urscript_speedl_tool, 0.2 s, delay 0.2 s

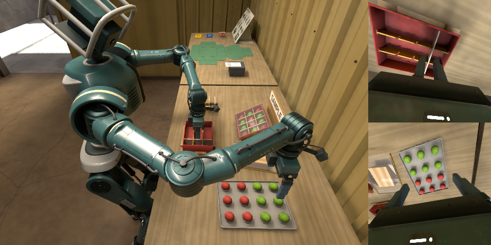R 265 559 408, -1 100 0, -10 0 -100, 110. L 40 669 749, 0 100 0, -2 0 -100, 20. Base. Camera 746, -2 62 78, 100 4 0

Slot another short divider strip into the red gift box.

speedl(in_tool([0.000, 0.000, 0.000, 0.00, 0.00, 0.00]), a=5) # right
rq_move(0) # right
speedl(in_tool([0.054, -0.133, -0.043, 0.01, -0.03, -0.73]), a=5) # left
rq_move(209) # left
set_base([0.000, 0.000, 0.00])
